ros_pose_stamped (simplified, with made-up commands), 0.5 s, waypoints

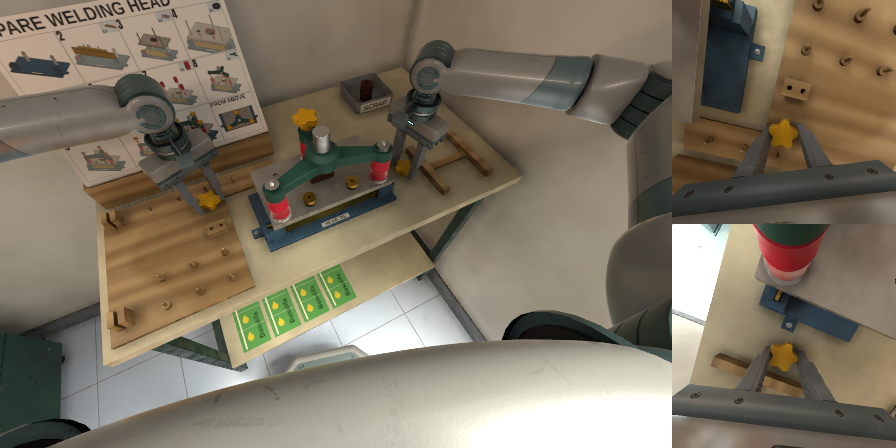R 587 -289 8, 0 0 -100, 88 48 0, 47. L 567 203 15, 0 0 -100, -60 80 0, 47. Base. Camera 123 -14 549, 51 -10 -85, -20 -98 0
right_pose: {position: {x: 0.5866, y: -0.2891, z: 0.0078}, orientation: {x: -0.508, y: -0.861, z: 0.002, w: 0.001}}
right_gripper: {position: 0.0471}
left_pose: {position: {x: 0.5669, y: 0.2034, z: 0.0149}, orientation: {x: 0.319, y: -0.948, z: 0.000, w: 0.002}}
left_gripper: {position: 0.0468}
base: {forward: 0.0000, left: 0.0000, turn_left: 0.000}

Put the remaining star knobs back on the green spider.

right_pose: {position: {x: 0.5843, y: -0.2857, z: 0.0465}, orientation: {x: -0.482, y: -0.876, z: 0.001, w: -0.002}}
right_gripper: {position: 0.0370}
left_pose: {position: {x: 0.5639, y: 0.1978, z: 0.0509}, orientation: {x: 0.372, y: -0.928, z: -0.001, w: 0.003}}
left_gripper: {position: 0.0367}
